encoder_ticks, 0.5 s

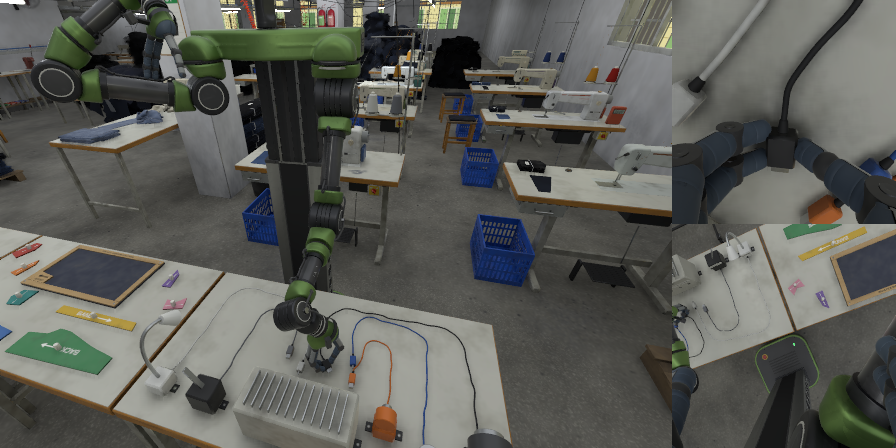R joints 47 96 141 -48 104 36, 239 -232 1528, 28 -1 -96, -32 -94 -8, 126, tips 0 -75 146, 12 74 147, -12 74 147. L joints -1 21 64 -35 -106 -52, 567 283 819, 8 7 -99, -63 78 0, 15, tips 0 15 144, 12 -18 146, -12 -17 146. Torso joints 701. Base. Camera 1058 434 1646, -81 -19 -56, -21 98 -2
2583,3141,3656,1506,3232,2463,126,0,-75,146,12,74,147,-12,74,147,2039,2292,2774,1651,839,1459,15,0,15,144,12,-18,146,-12,-17,146,701,0,0,2048

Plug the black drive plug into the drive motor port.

2584,3142,3656,1506,3231,2462,126,0,-75,146,12,74,147,-12,74,147,2039,2281,2831,1638,815,1405,0,0,-17,124,12,11,132,-12,12,132,701,0,0,2048
